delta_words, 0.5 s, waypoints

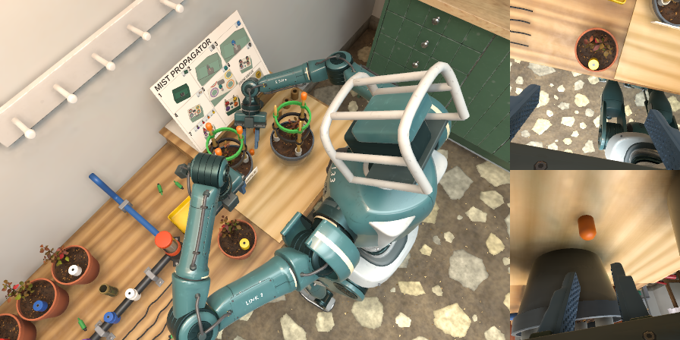R -99 1172 671, -8 76 -64, 99 -1 -13, 34. L -130 835 306, 0 100 0, 64 0 77, 110. Base. Camera 1258, -6 90 43, 100 7 0

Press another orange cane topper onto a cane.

R right 2 down 56 away 5 L right 0
